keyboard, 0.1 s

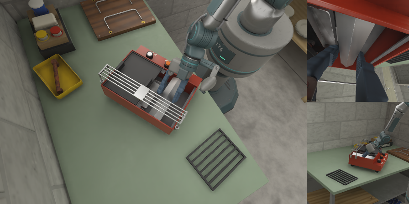R 125 609 275, -25 79 -56, 85 -9 -52, 51. Base. Camera 714, 7 92 39, 100 -7 0

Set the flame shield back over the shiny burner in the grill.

> f2 x10
